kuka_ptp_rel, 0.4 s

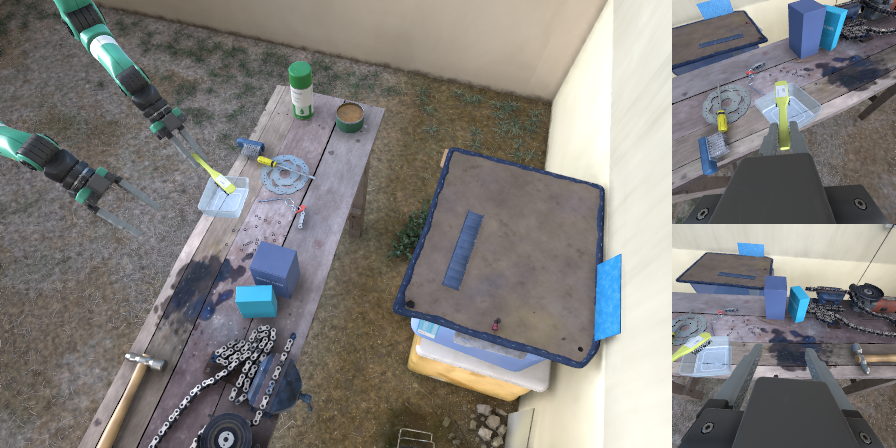R joints 9 -14 116 6 -48 -6, 390 -247 887, 81 -6 -59, -8 -100 0, 63. L joints -33 -1 89 -11 -42 15, 389 -13 810, 68 -29 -67, -39 -92 0, 16. Torso joints 320. Base. Camera 958 -637 1788, -15 48 -86, 95 30 0

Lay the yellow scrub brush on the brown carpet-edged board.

R: PTP_REL {A1 -0.26, A2 0.04, A3 0.05, A4 -0.76, A5 -0.10, A6 0.95}
L: PTP_REL {A1 7.20, A2 -3.02, A3 4.58, A4 -4.06, A5 1.10, A6 4.52}
L: GRIP(9.9)
